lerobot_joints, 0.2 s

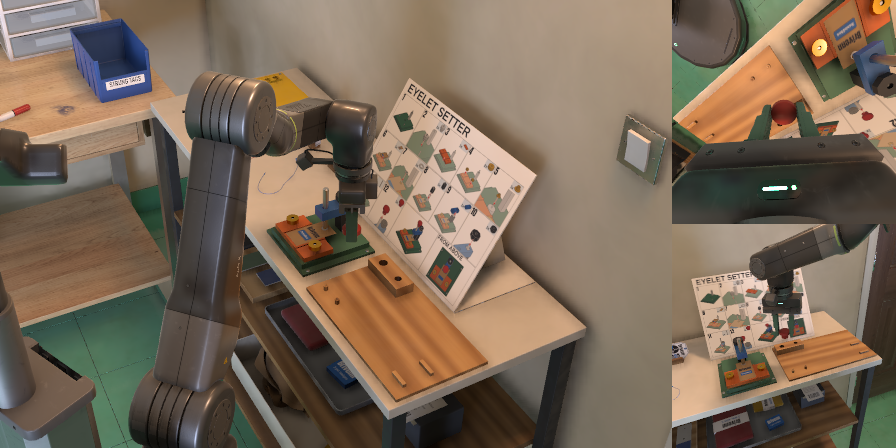R joints -18 36 75 0 69 71, 585 98 133, -1 0 -100, 80 60 -1, 34. Torso joints 425. Base. Camera -493 -709 1136, 63 50 -59, 62 -79 0
{"j1.pos": -17.6, "j2.pos": 36.0, "j3.pos": 75.0, "j4.pos": -0.1, "j5.pos": 69.4, "j6.pos": 70.8, "grip.pos": 31, "t1.pos": 424.8, "forward.pos": 0.0, "left.pos": 0.0, "turn_left.pos": 0.0}

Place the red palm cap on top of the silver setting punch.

{"j1.pos": -20.8, "j2.pos": 39.1, "j3.pos": 67.3, "j4.pos": 0.0, "j5.pos": 73.8, "j6.pos": 73.9, "grip.pos": 22, "t1.pos": 424.8, "forward.pos": -0.1, "left.pos": -0.1, "turn_left.pos": 0.0}
